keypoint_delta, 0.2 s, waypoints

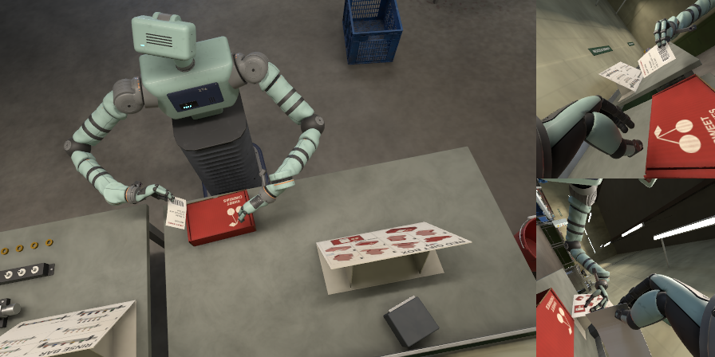R -446 1092 464, 81 54 -25, 58 -80 15, 0, tips 12 34 103, 17 42 104, 4 43 105. L -190 1153 413, -40 90 -15, 66 40 63, 21, tips 13 -18 105, 18 -50 106, 3 -53 105. Base. Camera 2096, -8 90 43, 100 9 0

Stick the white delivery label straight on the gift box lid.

R556523497501506523501507527t502513494i500490495m500496497 L484500501500498483510505500t500494500i500506500m500505500 B500500500
